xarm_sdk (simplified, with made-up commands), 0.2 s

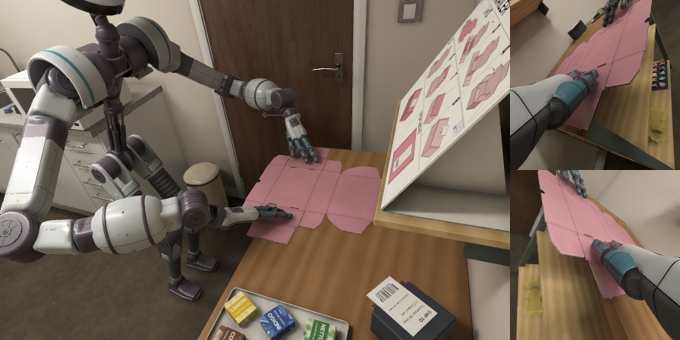R 667 -247 812, 19 0 -98, 64 76 12, 36, tips 72 128 92, 39 178 117, 5 191 124. L 671 252 812, 19 1 -98, -63 77 -12, 37, tips 73 -128 92, 39 -178 116, 5 -192 124. Base. Camera 1068 -832 1576, -42 70 -58, 90 40 -16
right.set_servo_cartesian([667.2, -246.7, 811.8, 172.8, 8.3, 139.1])
right.set_gripper_position(257)
right.move_thumb(72.3, 128.1, 91.8)
right.move_index(39.3, 178.0, 117.3)
right.move_middle(5.4, 191.0, 124.4)
left.set_servo_cartesian([671.1, 251.6, 811.9, -173.2, 8.8, -139.8])
left.set_gripper_position(263)
left.move_thumb(72.7, -127.6, 92.2)
left.move_index(39.3, -178.0, 116.5)
left.move_middle(5.4, -191.8, 123.7)
base.move(0.0, 0.0, 0.0)

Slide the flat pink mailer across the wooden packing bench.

right.set_servo_cartesian([654.0, -246.3, 810.8, 173.8, 8.1, 139.4])
right.set_gripper_position(254)
right.move_thumb(71.9, 128.3, 91.8)
right.move_index(41.3, 180.0, 112.3)
right.move_middle(6.4, 190.0, 126.4)
left.set_servo_cartesian([661.9, 251.3, 810.9, -174.1, 8.4, -140.6])
left.set_gripper_position(260)
left.move_thumb(72.5, -127.7, 92.3)
left.move_index(40.3, -177.0, 116.5)
left.move_middle(6.6, -191.4, 123.0)
base.move(-0.1, -0.1, 0.0)
